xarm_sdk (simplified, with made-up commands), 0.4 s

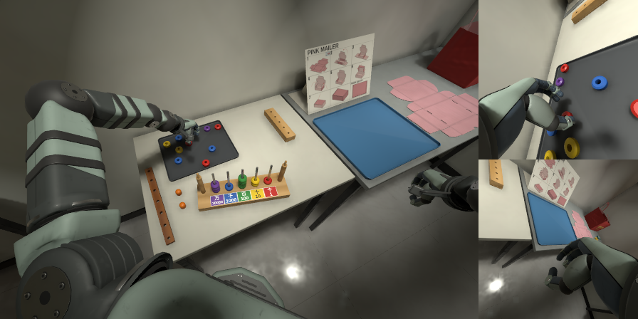R 478 -309 237, 0 0 -100, 99 -14 0, 9, tips 15 24 91, 15 55 91, 5 37 62, -9 34 55. L 573 407 73, 0 -1 -100, -100 -1 0, 41, tips 12 -12 105, 20 -66 105, 5 -66 105, -8 -34 55. Base. Head 21 54. Camera 122 26 692, 54 20 -81, 35 -94 0
right.set_servo_cartesian([477.7, -309.0, 236.9, 179.9, -0.3, 81.8])
right.set_gripper_position(97)
right.move_thumb(14.7, 24.1, 90.7)
right.move_index(15.0, 55.0, 91.3)
right.move_middle(5.4, 36.7, 62.0)
right.move_ring(-8.6, 34.1, 55.3)
left.set_servo_cartesian([573.1, 406.8, 72.6, 179.8, -0.4, -89.5])
left.set_gripper_position(435)
left.move_thumb(12.1, -12.2, 104.6)
left.move_index(20.0, -66.2, 105.0)
left.move_middle(5.4, -66.1, 105.4)
left.move_ring(-8.4, -33.9, 55.3)
base.move(0.0, 0.0, 0.0)
head.move(20.6, 54.4)

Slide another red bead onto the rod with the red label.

right.set_servo_cartesian([477.6, -308.7, 237.0, 180.0, -0.3, 81.8])
right.move_thumb(14.3, 23.9, 90.7)
right.move_index(15.0, 55.1, 91.3)
right.move_middle(5.4, 37.0, 61.2)
right.move_ring(-8.6, 34.1, 55.4)
left.set_servo_cartesian([580.4, 444.1, 46.0, 180.0, -0.3, -89.5])
left.set_gripper_position(439)
left.move_thumb(12.2, -12.0, 104.6)
left.move_index(20.0, -66.4, 105.0)
left.move_middle(5.4, -66.1, 105.3)
left.move_ring(-8.4, -33.9, 55.4)
base.move(0.0, 0.2, 0.0)
head.move(20.4, 54.3)
